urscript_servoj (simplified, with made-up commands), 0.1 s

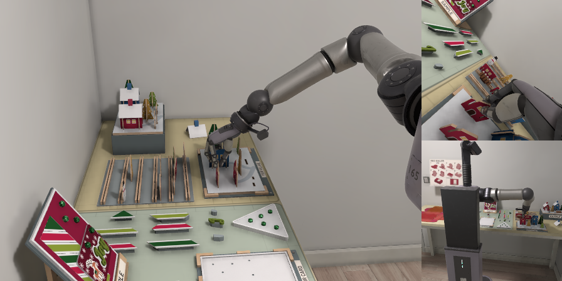R joints 48 104 99 104 -90 -16 2, 399 -456 71, 8 -1 -100, 100 0 8, 1, tips 13 31 105, 20 44 106, 2 45 105, -9 37 47. Torso joints 796. Base. Camera 530 537 614, -10 -90 -43, -99 11 1
servoj([0.8419, 1.8229, 1.7335, 1.8212, -1.5761, -0.2707, 0.0399])
rq_move(252)
set_thumb([0.013, 0.031, 0.105])
set_index([0.020, 0.044, 0.106])
set_middle([0.002, 0.045, 0.105])
set_ring([-0.009, 0.037, 0.047])
set_torso([0.796])
set_base([0.000, 0.000, 0.0000])

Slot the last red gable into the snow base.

servoj([0.8576, 1.8462, 1.7528, 1.8423, -1.5623, -0.3049, 0.0334])
rq_move(213)
set_thumb([0.013, 0.025, 0.105])
set_index([0.020, 0.055, 0.106])
set_middle([0.002, 0.052, 0.105])
set_ring([-0.009, 0.036, 0.049])
